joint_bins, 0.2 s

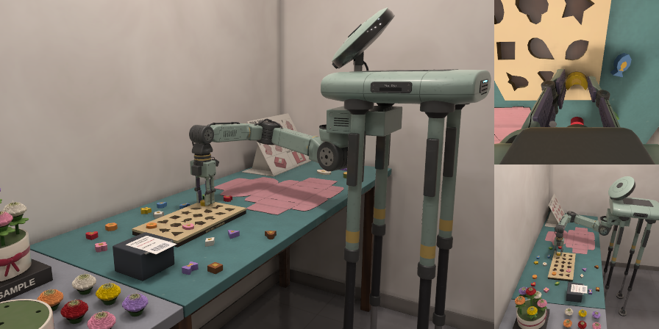R joints 19 97 -83 103 98 -95 -5, 641 269 847, 0 0 -100, 100 -1 0, 38. Torso joints 590. Base. Camera -411 1501 1331, 56 -80 -22, -82 -56 -2

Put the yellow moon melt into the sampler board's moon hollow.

128 128 128 128 128 128 128 72 128 128 128 128
